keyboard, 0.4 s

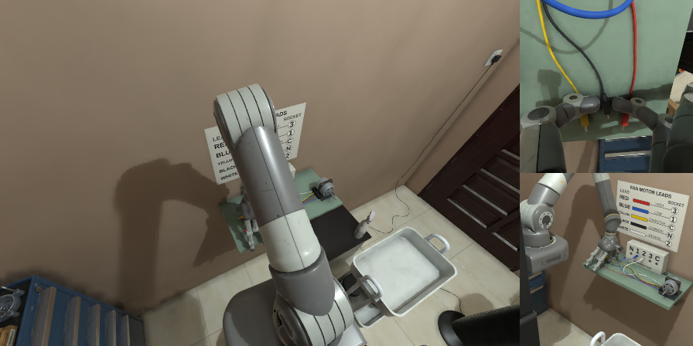R -41 854 483, -5 100 -4, 30 -2 -95, 16, tips 0 -21 157, 30 122 160, 0 18 160, -30 125 157. Base. Camera 857, 0 73 68, 100 0 0

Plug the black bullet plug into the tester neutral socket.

> f1 x11 thumb 0 2 -1 middle 0 -5 -1
